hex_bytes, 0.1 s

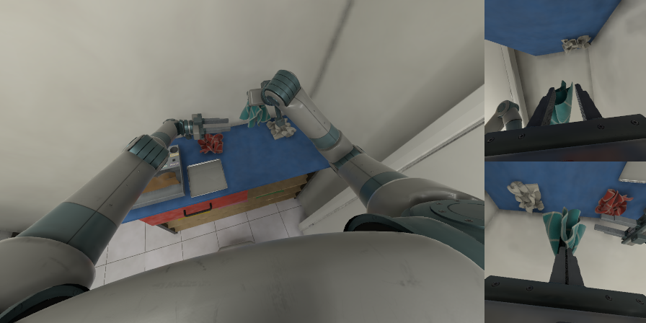R 62 460 566, -16 71 69, -98 -1 -21, 2. L -76 632 605, 97 15 22, -22 0 98, 45. Base. Head -12 58. Camera 1609, 0 85 52, 100 0 0

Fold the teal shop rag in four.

800800800800800800F67800800800800800800A64800800800800800
